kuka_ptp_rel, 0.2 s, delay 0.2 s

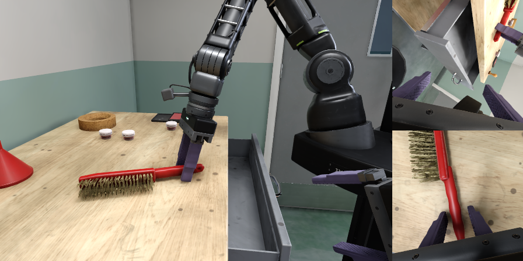R joints 55 13 43 130 -61 34 54, 444 -321 915, 24 -9 -97, -35 -94 0, 44. L joints -20 40 -27 126 62 65 -65, 340 -17 925, -27 -83 -48, -5 -49 87, 110. Torso joints 589. Camera 765 131 1202, -59 -74 -32, -79 62 1

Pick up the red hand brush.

R: PTP_REL {A1 0.19, A2 -0.30, A3 0.23, A4 -0.10, A5 0.80, A6 0.11, A7 -0.72}
R: GRIP(3.8)
